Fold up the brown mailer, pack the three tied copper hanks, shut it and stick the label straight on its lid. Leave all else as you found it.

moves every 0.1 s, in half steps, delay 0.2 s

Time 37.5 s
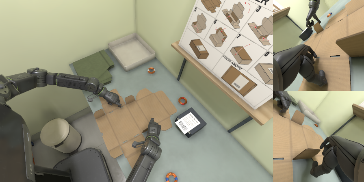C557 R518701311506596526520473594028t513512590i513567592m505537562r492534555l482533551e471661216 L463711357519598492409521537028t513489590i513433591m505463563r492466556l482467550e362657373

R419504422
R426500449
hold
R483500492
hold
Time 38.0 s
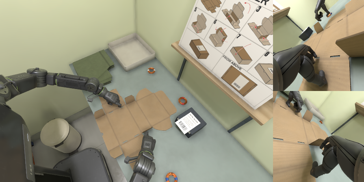C557 R507701296505598520521479596029t513511590i513567592m505537562r492534555l482533551e466661200 L463711357519598492409521537028t512489591i513433591m505463563r492466556l482467550e362657373

hold
Lt501503500
R498498500
hold
R498498502
hold
hold
Lt502503500
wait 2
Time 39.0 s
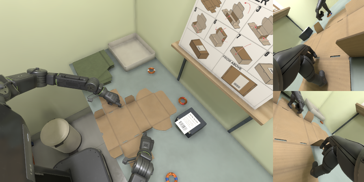C557 R506702296505598520521479596029t513511590i513567592m505537562r492534555l482533551e466661200 L463711357519598492409520537028t513489591i513433591m505463563r492466556l482467550e362657373

R458500478
R418500454
R387502437
R379508437
R386526449
R399542467
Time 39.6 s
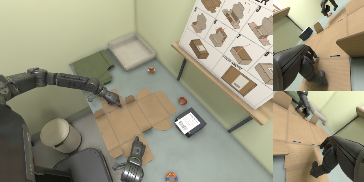C557 R491702288505598520521479596029t513511590i513567592m505537562r492534555l482533551e458662188 L463711357519598492409520537028t513489591i513433591m505463563r492466556l482467550e362657373

R422544497
R445532525
R462498541508500501500
R470466547516500497500
R467444553529500495500
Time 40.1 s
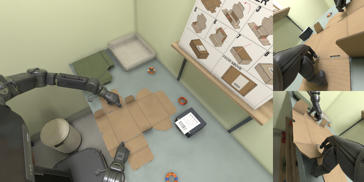C557 R475709288505598521521478595029t513511590i513567592m505537562r492534555l482533551e449667185 L463711357519598492409521537028t513489591i513433591m505463563r492466556l482467550e362657373

R460442561535500493500
R455466570527500494500
R455496574
R459526571502500500500t501501500
R466542559496500502500
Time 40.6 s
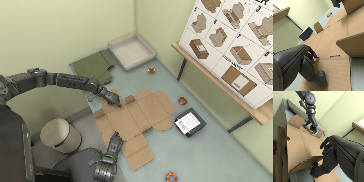C557 R467700302508592538520461590029t512510591i513567592m505537563r492534555l482533551e443673192 L463711357519598492409520537029t513490591i513433591m505463563r492466556l482467550e362657373

R479536536
R491516513t501501500
R508482483496500500500 Lt502503499
R524456454492500501500t501500500
R543458426492500501500
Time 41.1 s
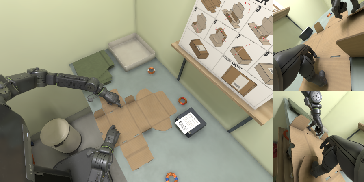C557 R464705309508593536520463591028t513512591i513567592m505537563r492534555l482533551e440677199 L463711357519598492409520537029t513489591i513433591m505463563r492466556l482467550e362657373

R555476405492500501500
R566496394482500502500 Lt501502499
R574508394473500506500t499499500 L496500500
R586510414475500506500 L491472511
R596508437 L481446528
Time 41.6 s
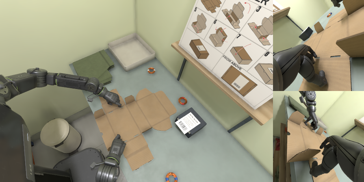C557 R475701290506596526520473594028t514511591i513567592m505537563r492534555l482533551e449666184 L463711357519598492409520537029t513489590i513433591m505463563r492466556l482467550e362657373

R603504453 L464444559t500500499
R604502459 L448464588t499499500
R602504463 L438486605
R593512468 L438500609
R572530477 L456524590
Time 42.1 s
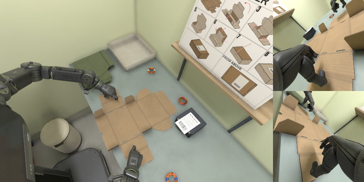C557 R496703278504598520521480596029t513511591i513567592m505537563r492534555l482533551e460656180 L455703370519598492409521537029t513489591i513433591m505463563r492466556l482467550e355648379

R552546485 L474546566
R529540493 L491542535
hold
R502508498500500498500
hold
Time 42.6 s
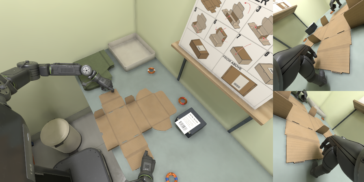C557 R507709275504598520521480596029t513511591i513567592m505537563r492534555l482533551e462656183 L450709383519598492409521537029t513489591i513433591m505463563r492466556l482467550e354649378

hold
hold
R494508503 L500508496
R489514507 L503514494500502500500
R487514511 L505514490
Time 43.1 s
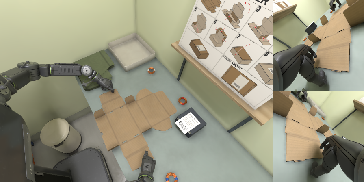C557 R507710275504598520521479596029t513511591i513567592m505537563r492534555l482533551e462656183 L450710383519598492409521537029t513489591i513433591m505463563r492466556l482467550e354649378

R489506511 L505508488
R491502511 L505502486
R493500511 L505500484
R493492509 L505492488
R493482507t501501500 L503482490
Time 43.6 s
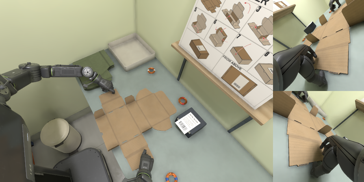C557 R505712277505598520521480596029t512510591i513567592m505537563r492534555l482533551e461658185 L451711381519598492410521538029t512489591i513433591m505463563r492466556l482467550e355651377

R493470509 L505470490t503499499e497480512
R493460511t504502499 L505462486
R489456515 L508456481t505498499
R486456519t506503499 L508458475t506497499
R488470517t507503499 L508468479
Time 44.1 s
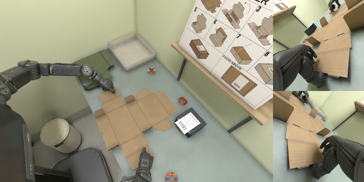C557 R504706279505598520520480596030t509509591i513567592m505537563r492534555l482533551e462656185 L452706380519598492410520538030t509491591i513433591m505463563r492466556l482467550e354647379

Rt508504499 Lt508496498
hold
Rt508504499 Lt509497498
hold
Rt508503499 Lt508498499
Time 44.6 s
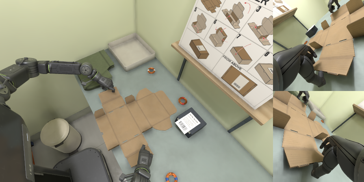C557 R503701280505598520520480596029t510511591i513567592m505537563r492534555l482533551e463656185 L452701378519598492410520538028t511488590i513433591m505463563r492466556l482467550e354645381

R495504506t509503499 Lt508499499
hold
Rt509503499 Lt508500499
Lt509500499
hold
